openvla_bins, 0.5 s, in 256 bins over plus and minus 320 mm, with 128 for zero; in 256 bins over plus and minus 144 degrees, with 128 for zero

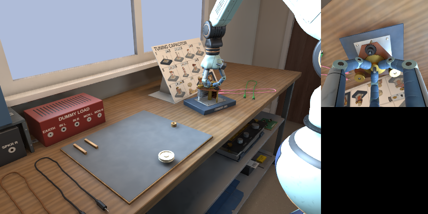R 233 -95 1035, 3 92 40, -98 -4 18, 17, tips 0 -17 132, 15 9 132, -13 8 132. Base. Camera 1234, -3 -91 -40

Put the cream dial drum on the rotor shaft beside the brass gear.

128 125 127 128 128 128 44 128 127 128 128 129 128 127 129 128 128 128 128
